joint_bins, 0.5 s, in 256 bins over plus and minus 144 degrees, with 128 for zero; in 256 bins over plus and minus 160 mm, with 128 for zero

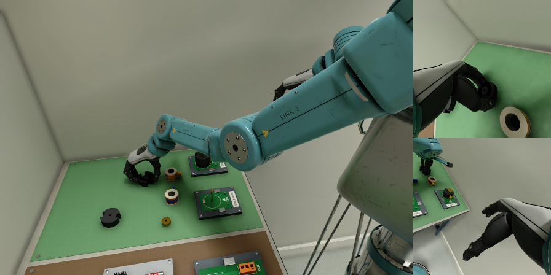R joints 26 -1 -60 118 -12 -113 54, 346 27 1081, 0 0 -100, 100 0 0, 96, tips 15 -12 123, 21 106 124, 4 106 125. L joints 37 8 1 39 -27 -52 60, 564 391 869, 1 0 -100, -62 -79 -1, 43, tips 15 -15 124, 24 -74 125, 7 -73 125. Torso joints 487. Base. Camera -52 565 1434, 69 -45 -56, -56 -83 -1

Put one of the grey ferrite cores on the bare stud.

128 128 128 128 128 128 128 255 128 128 128 128 128 128 128 128 128 125 128 129 137 131 123 122 74 128 127 128 128 130 127 127 129 128 128 128 128 128
